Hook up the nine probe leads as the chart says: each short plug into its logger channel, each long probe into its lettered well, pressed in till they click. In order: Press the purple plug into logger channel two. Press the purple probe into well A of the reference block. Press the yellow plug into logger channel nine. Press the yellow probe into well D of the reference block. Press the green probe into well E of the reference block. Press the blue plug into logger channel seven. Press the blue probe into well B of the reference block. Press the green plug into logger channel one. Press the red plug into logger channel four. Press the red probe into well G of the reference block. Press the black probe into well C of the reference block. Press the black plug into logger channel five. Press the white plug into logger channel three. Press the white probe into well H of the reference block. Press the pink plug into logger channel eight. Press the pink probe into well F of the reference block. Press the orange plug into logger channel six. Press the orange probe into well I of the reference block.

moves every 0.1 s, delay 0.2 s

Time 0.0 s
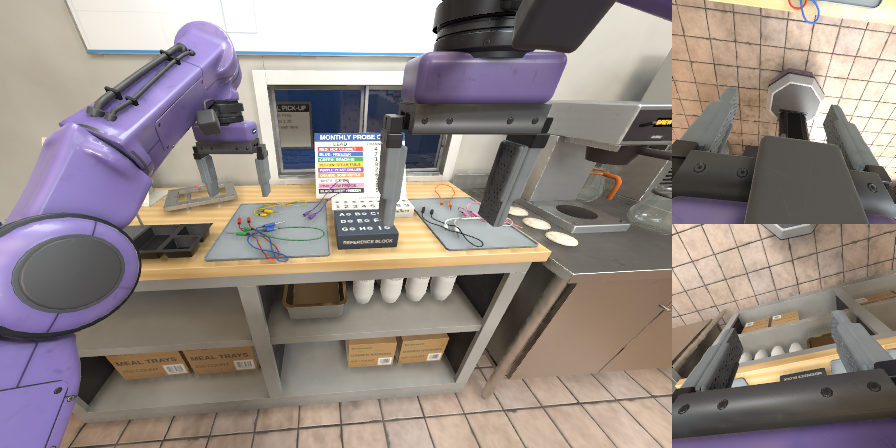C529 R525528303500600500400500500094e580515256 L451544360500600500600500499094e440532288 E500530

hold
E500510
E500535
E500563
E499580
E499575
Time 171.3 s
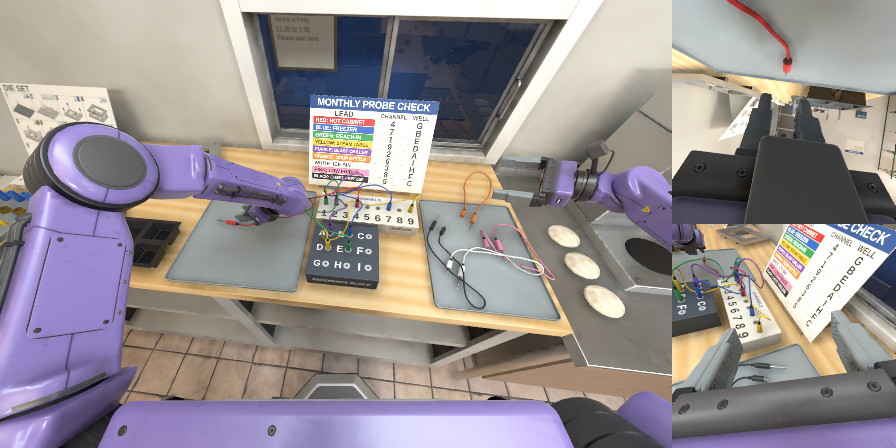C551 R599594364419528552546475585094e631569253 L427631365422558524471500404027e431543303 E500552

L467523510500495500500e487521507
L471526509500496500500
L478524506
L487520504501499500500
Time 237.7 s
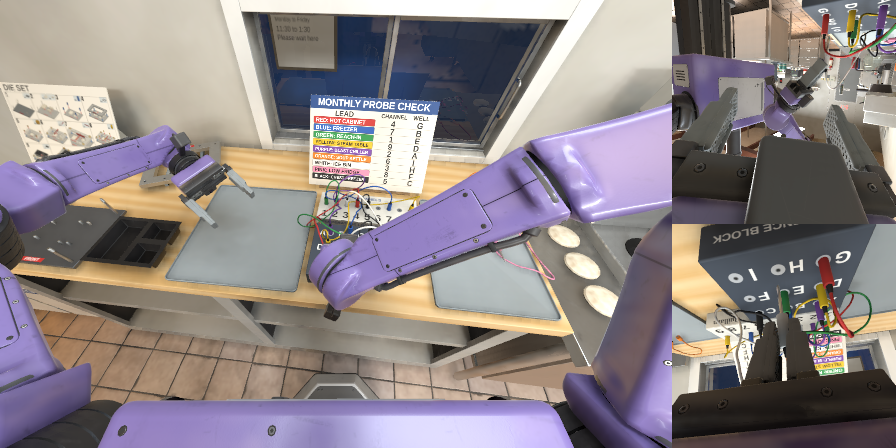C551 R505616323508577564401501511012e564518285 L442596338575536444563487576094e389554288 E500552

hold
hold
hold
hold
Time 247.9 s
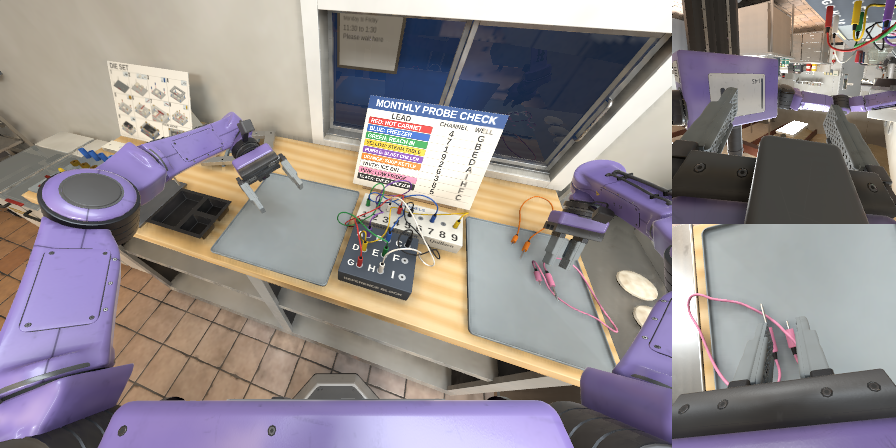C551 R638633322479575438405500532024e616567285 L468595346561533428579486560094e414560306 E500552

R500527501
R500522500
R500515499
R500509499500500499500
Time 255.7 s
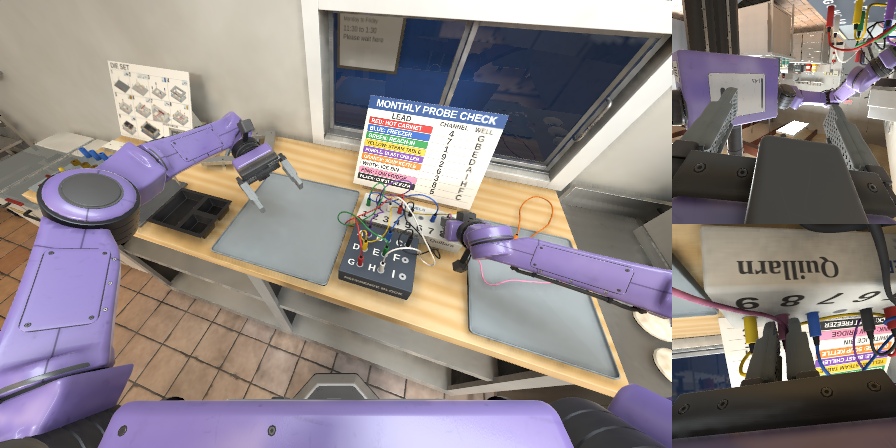C550 R581633361505562579400502504012e630567260 L468595346561533428578486560094e415560306 E500552

R502506500
R502503500497501500510
R502502500497501500509
R501498501
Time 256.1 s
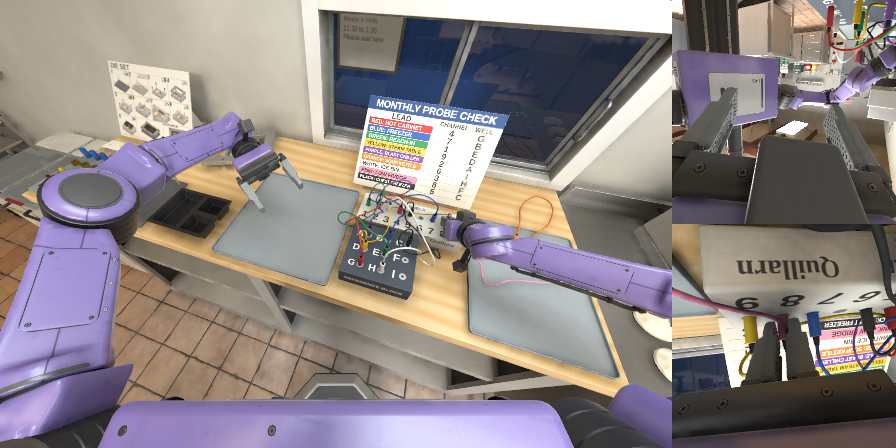C551 R581634361505563578400502504021e630567260 L468595346561533428578486560094e415560306 E500552

hold
R499497499500500500500
hold
hold
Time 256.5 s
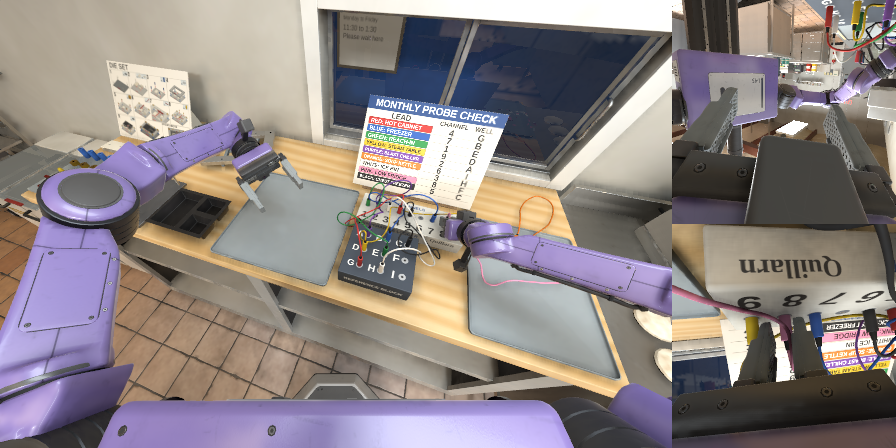C551 R581633361505564577400502505021e630567260 L468595346561533428579486560094e415560305 E500552

hold
hold
R500500500
hold
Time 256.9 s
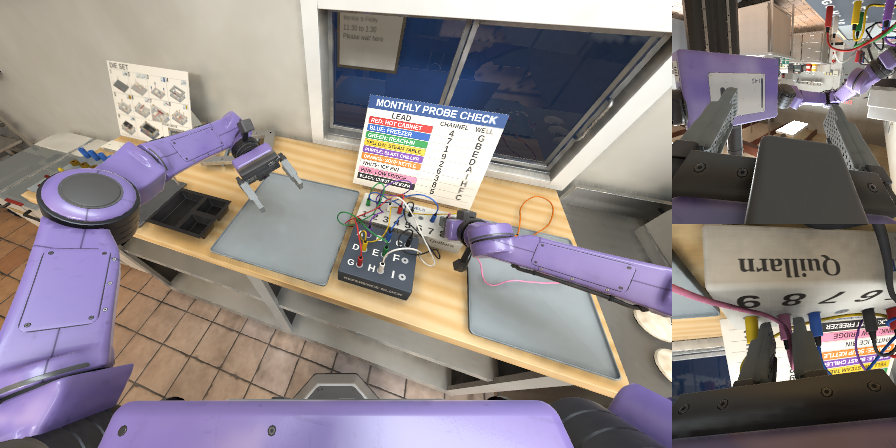C551 R581633360505564577400502505021e629567259 L468595346561533428579486560094e414560305 E500552

hold
hold
R500497496
R499493491
R499487484
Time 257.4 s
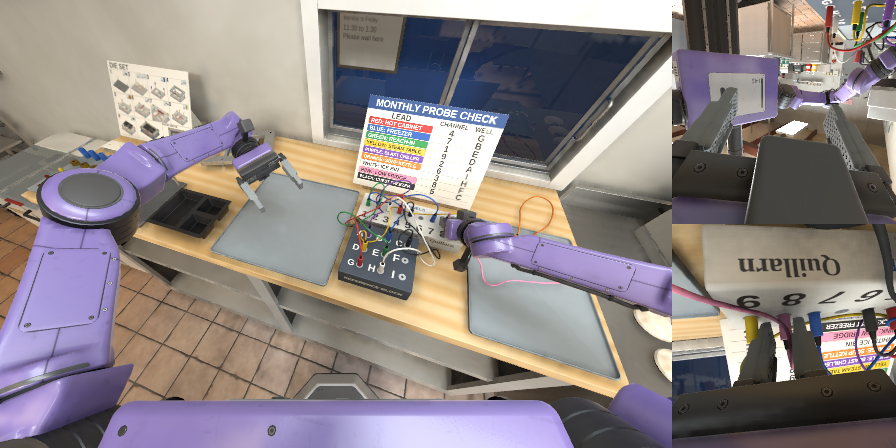C551 R581633360505564577400502505021e630567259 L468595346561533428578486560094e414560305 E500552

R500481478500500501506
R506471476500500504500
R515463477498500509500
R530461483495501518500
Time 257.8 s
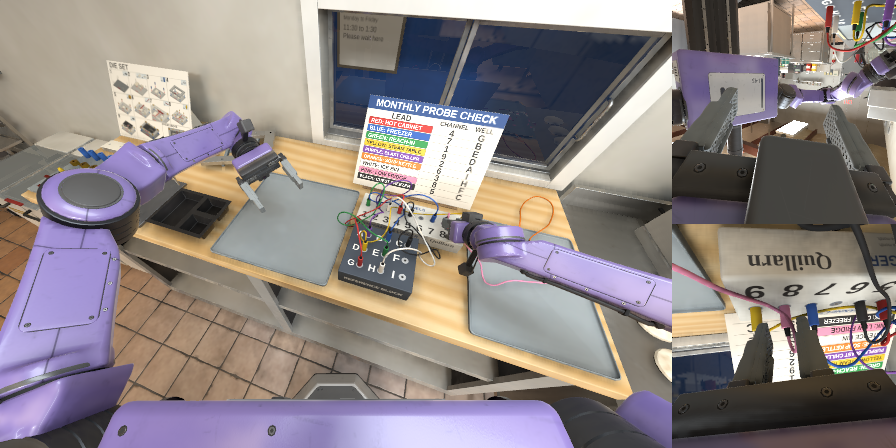C551 R582627353504564577400501505027e632573248 L468595346561533428578486560094e415560305 E500552

R543464489492503528500
R553470492489506534500
R557474493486507537500
R558480492484509537500
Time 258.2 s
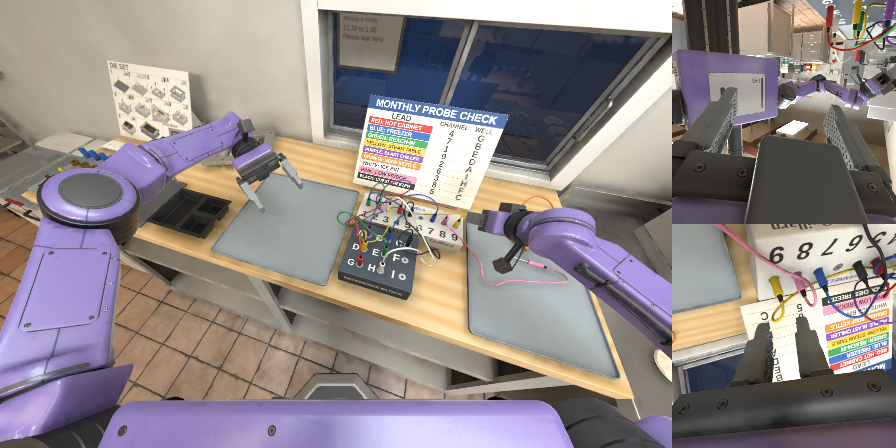C551 R595614349488569571404473510027e631589232 L468595346561533428578486560094e414560306 E500552

R558484491481511536500
R558490488479514535500
R557494487477516533500
R555501485475517532500
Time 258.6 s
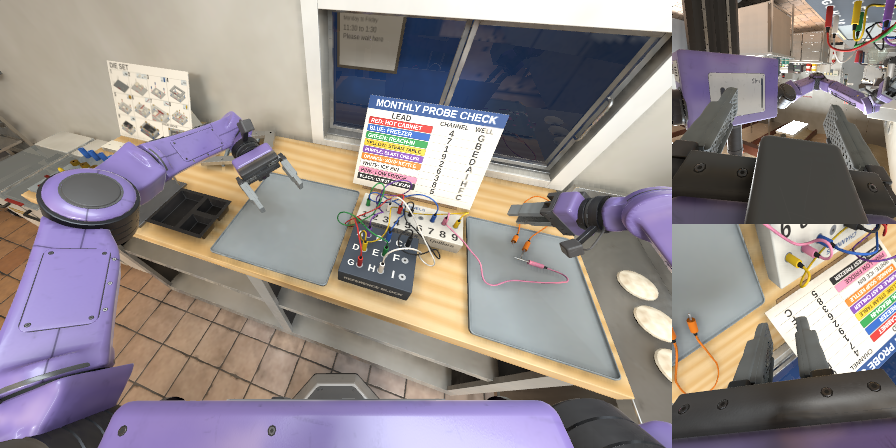C551 R615608345464573558427439531027e631589231 L468595346561533428578486560094e414560305 E500552

R552505485473519531500
R549510483471520530500
R545515482470521529500
R541519481469522528500
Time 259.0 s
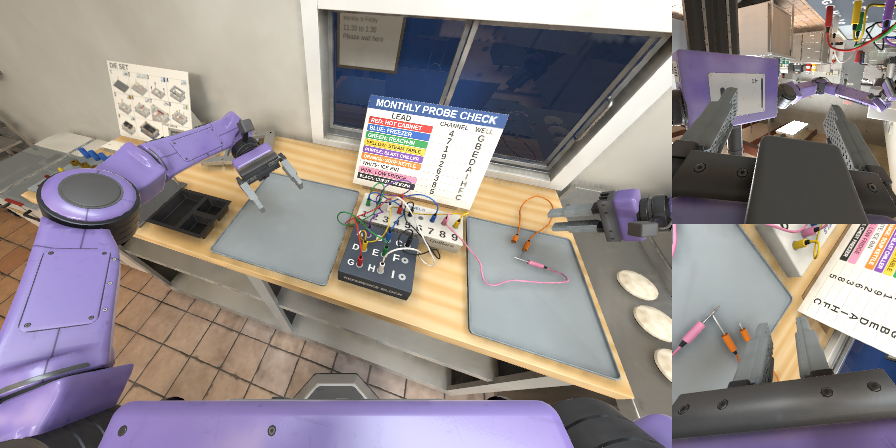C551 R634609339447572545464433565027e633581237 L468595346561533428578486560094e414560305 E500552

R536523480469523527500
R530527480468524526500
R524531481468524525500
R516531484470522523500
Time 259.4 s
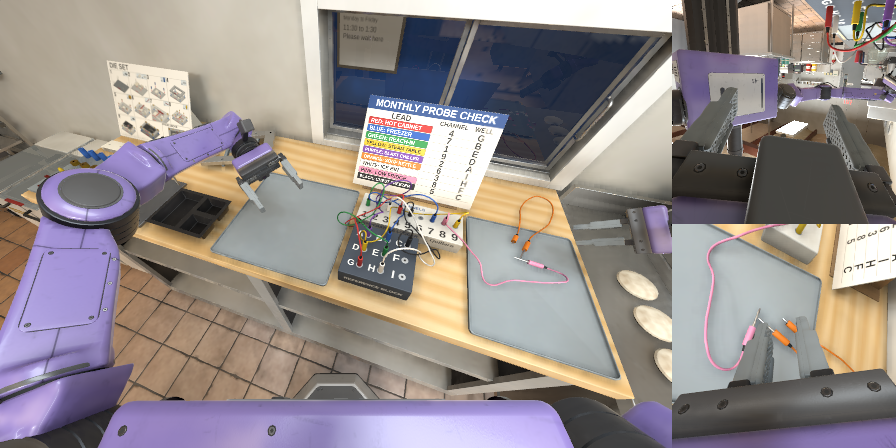C551 R648617332433566535506458591027e632574247 L468595346561533428578486560094e414560305 E500552

R509528487474520520500
R503523492483514514500
R500517495490508508500
R499510498496503503500
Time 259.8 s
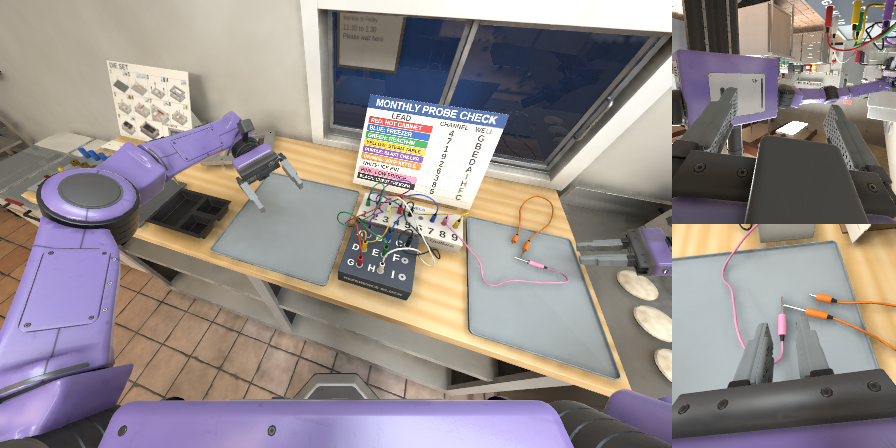C551 R652628327425559532536495593027e630574258 L468595346561533428578486560094e414560305 E500552

hold
hold
hold
R490506504500501500500
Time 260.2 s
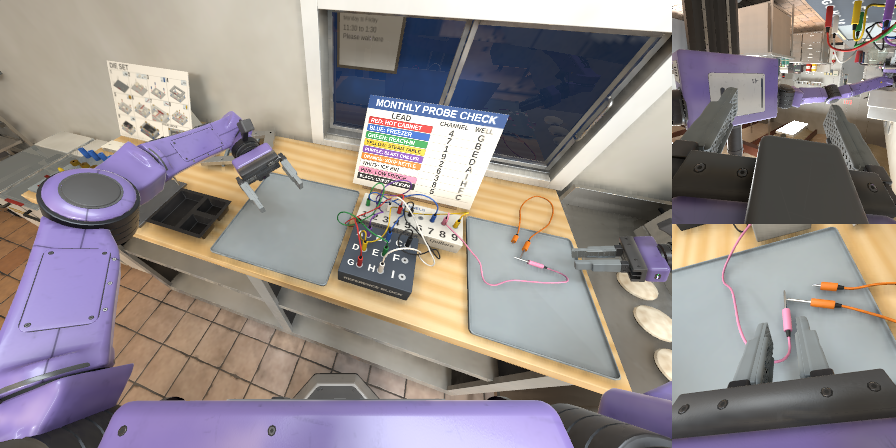C551 R652630327425558531538500592027e630575260 L468595346561533428578486560094e414560305 E500552

R481513508
R474523510500502500500
R475528510500502500500
R481529507
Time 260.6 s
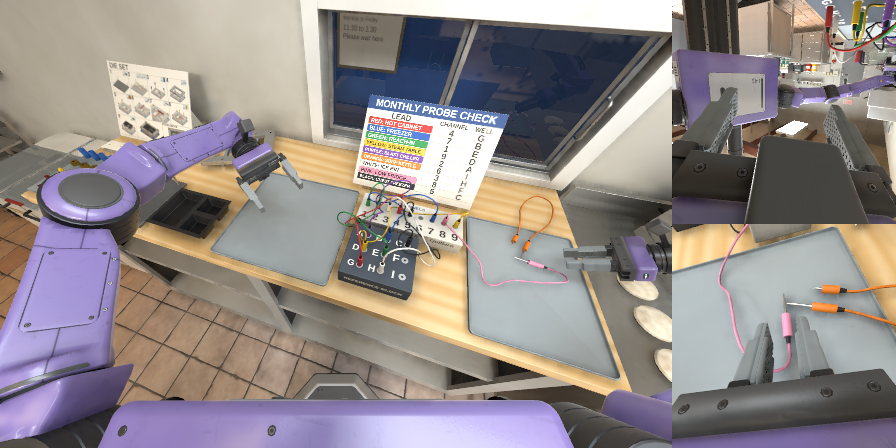C551 R646635329425558532539500592027e631574257 L468595346561533428579486560094e414560305 E500552

R489525504
R495518502
R498511501
R500505500
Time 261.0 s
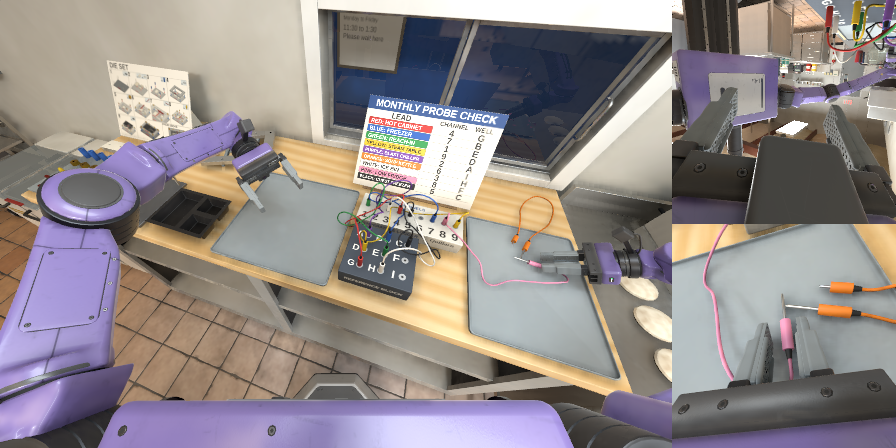C551 R641644331425557533541500591027e630575258 L468595346561533428579486560094e414560305 E500552

hold
hold
hold
R500500500500500500473
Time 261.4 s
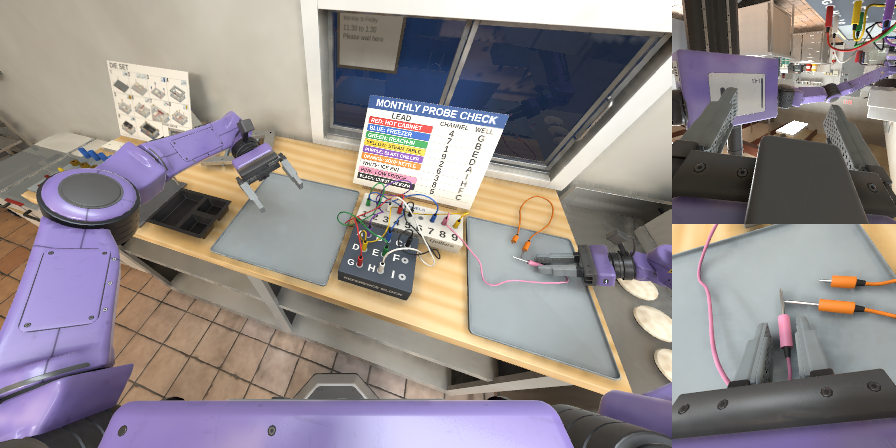C551 R641645331425557533541500591027e630576259 L468595346561533428579486560094e414560305 E500552

hold
hold
hold
hold
hold
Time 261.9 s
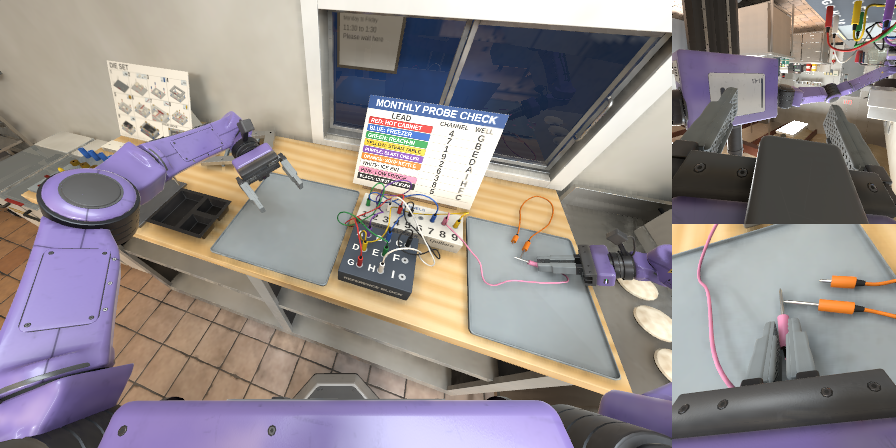C551 R641645331425557533541500591011e630576259 L468595346561533428579486560094e414560305 E500552

R499496500
R499491500500499500500
R496482499499494499500
R491476498497486498500
R480470500496478498500
R469467501496472498500
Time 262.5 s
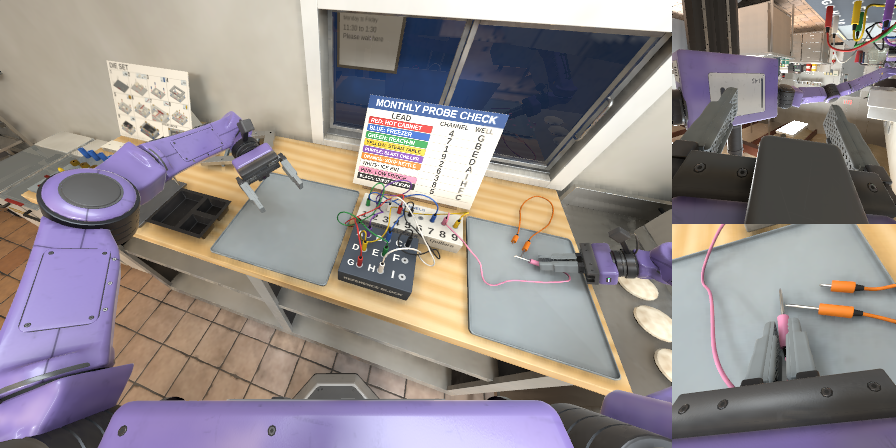C551 R640641331424558530537500593011e630574258 L468595346561533428579486560094e414560305 E500552

R457465502497469498500
R448464502499467497500
R441464501502468497500
R438464501505469498500
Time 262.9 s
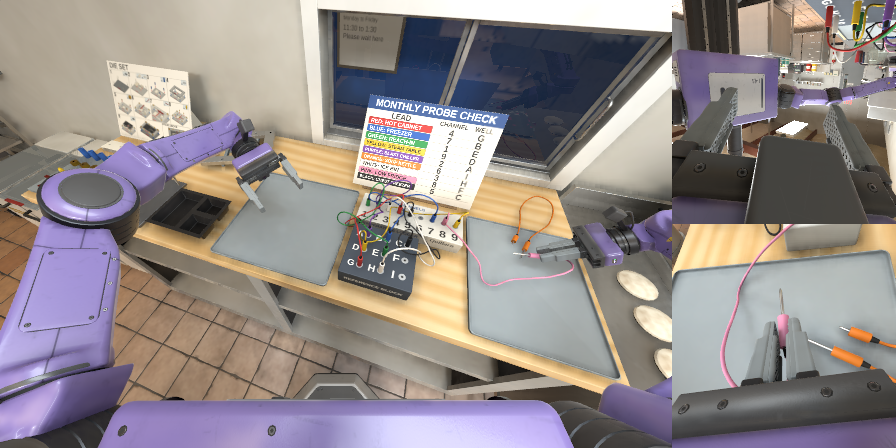C551 R629630331421561502505504600011e628568264 L468595346561533428579486560094e414560305 E500552

R436466500508471498500
R435469500510473498500e498486499
R433472499512476498500e500491496
R433473498514478497500
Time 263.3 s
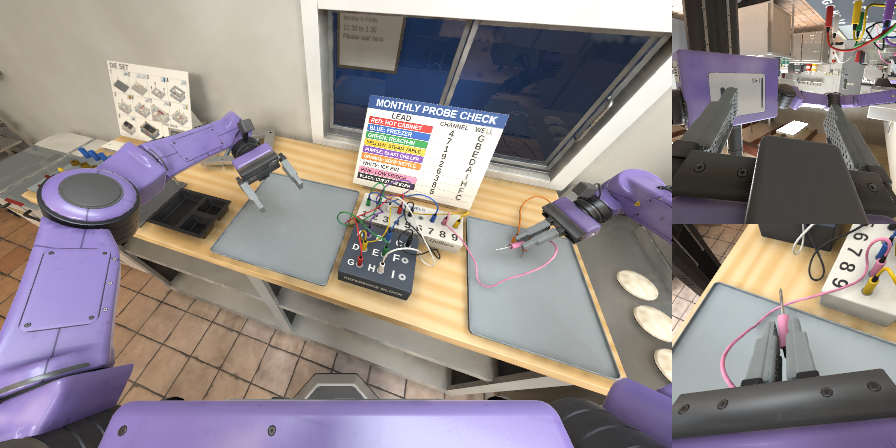C551 R607617332428565477468497595011e627562265 L468595346561533428579486560094e414560305 E500552

R433475497517480496500
R432478496519481494500
R432481494522483491500
R433484493524485489500
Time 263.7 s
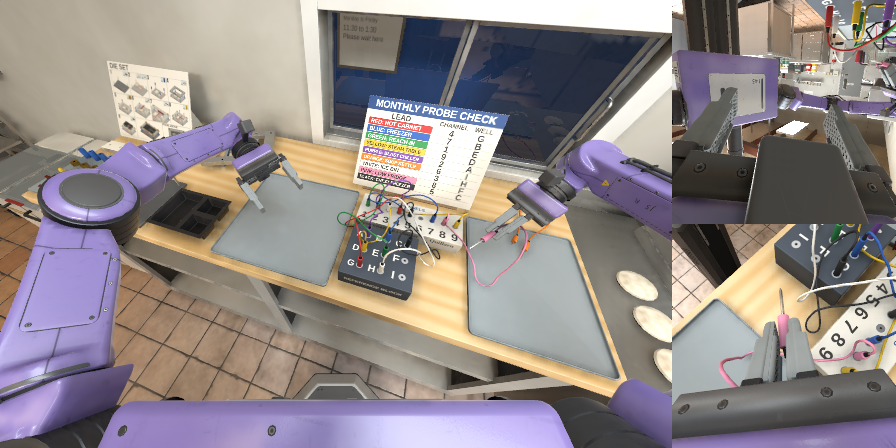C551 R584609331438573471443484581011e627559264 L468595346561533428579486560094e414560305 E500552

R439488492526489487500e499492496
R445492492526492485500e498491498
R454496492525495484500
R461499492524497482500
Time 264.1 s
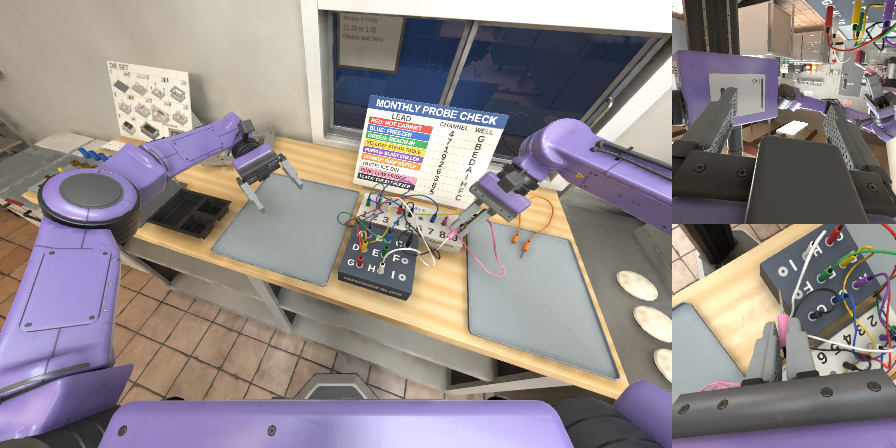C551 R561604329455588485427473563011e626555263 L468595346561533428579486560094e415560305 E500552

R468503492522499481500
R474505493521501480500
R479508494519503479500
R484510494518505479500
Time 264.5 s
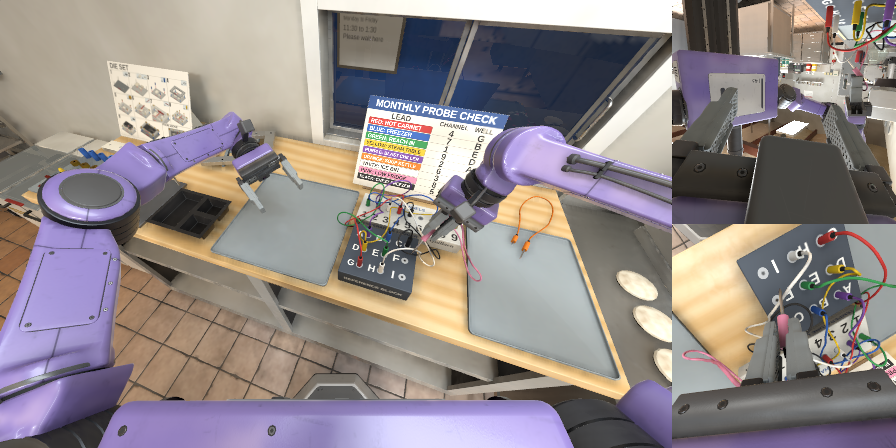C551 R548604326476597511419474553011e623547264 L468595346561533428579486560094e414560305 E500552

R489513495516507478500e466462520
R494515497515508478500
R498518499514510477500
R501520501513511478500
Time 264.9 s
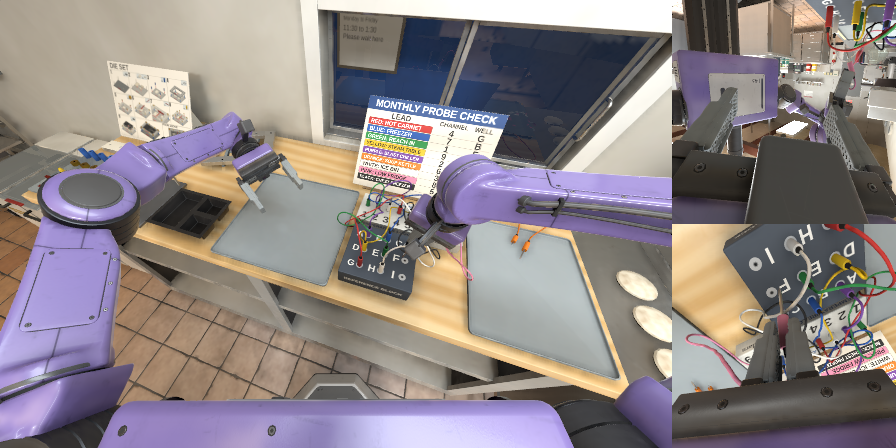C551 R542608324504594533417485554011e611533271 L468595346561533428579486560094e414560305 E500552

R503520503510510481500
R503518505507507487500e455487521
R503514504503504493500e475497515
R503509503501502497500e490502509
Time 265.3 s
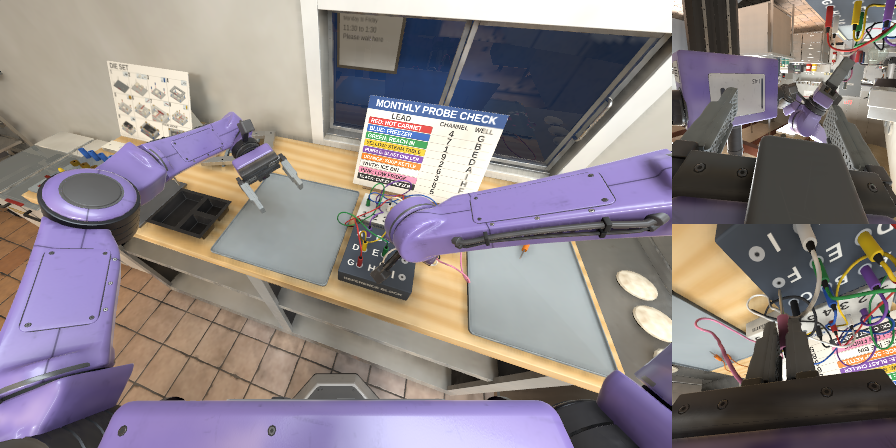C551 R543615325533584544422498563011e591522280 L468595346561533428579486560094e415560305 E500552

hold
R501502500
hold
hold
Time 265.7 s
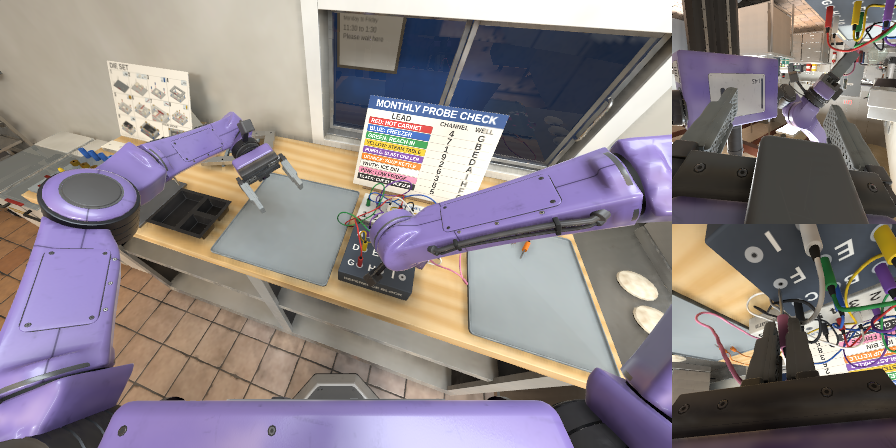C551 R543618326537582544424500565011e587523282 L468595346561533428579486560094e414560305 E500552

hold
R501503502
R502505505
R501507504
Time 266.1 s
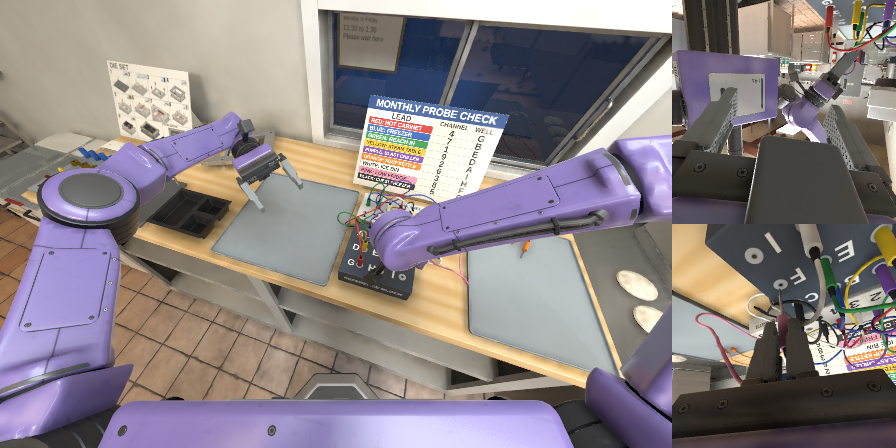C551 R543618326537582544424500565011e588523282 L468595346561533428579486560094e415560305 E500552

R500507503
R499507501
R500507500
hold
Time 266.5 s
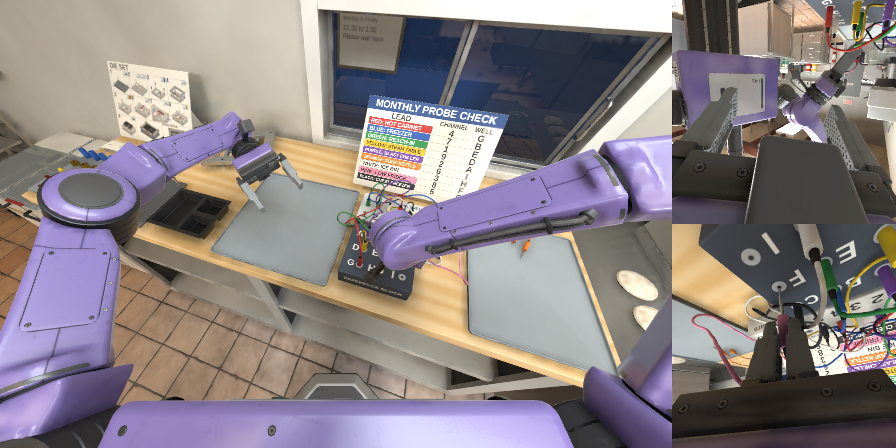C551 R544620327537582544424500565011e587524284 L468595346561533428579486560094e414560305 E500552

R500502500
R500501500
hold
hold
